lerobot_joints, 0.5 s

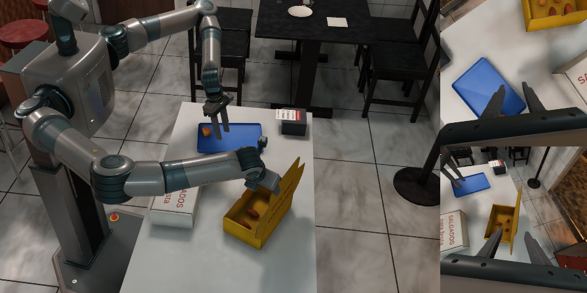R joints 101 33 -105 72 123 -59 -43, 769 -131 342, 14 51 -85, 96 -27 0, 60. L joints 92 60 -116 130 63 -65 60, 495 294 144, 20 -6 -98, -28 -96 0, 48. Torso joints 810. Base. Camera 910 -1072 1371, -22 70 -67, 95 30 0
{"right_j1.pos": 101.3, "right_j2.pos": 32.8, "right_j3.pos": -105.0, "right_j4.pos": 72.5, "right_j5.pos": 123.1, "right_j6.pos": -59.4, "right_j7.pos": -43.1, "right_grip.pos": 47, "left_j1.pos": 91.5, "left_j2.pos": 60.3, "left_j3.pos": -115.6, "left_j4.pos": 129.6, "left_j5.pos": 63.0, "left_j6.pos": -64.6, "left_j7.pos": 60.0, "left_grip.pos": 37, "t1.pos": 809.6, "forward.pos": 0.0, "left.pos": 0.0, "turn_left.pos": 0.0}

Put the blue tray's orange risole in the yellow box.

{"right_j1.pos": 101.2, "right_j2.pos": 32.6, "right_j3.pos": -105.0, "right_j4.pos": 72.2, "right_j5.pos": 123.2, "right_j6.pos": -59.5, "right_j7.pos": -43.3, "right_grip.pos": 47, "left_j1.pos": 95.3, "left_j2.pos": 80.7, "left_j3.pos": -122.3, "left_j4.pos": 131.8, "left_j5.pos": 69.1, "left_j6.pos": -57.8, "left_j7.pos": 11.8, "left_grip.pos": 37, "t1.pos": 809.5, "forward.pos": -0.1, "left.pos": -0.2, "turn_left.pos": 0.0}
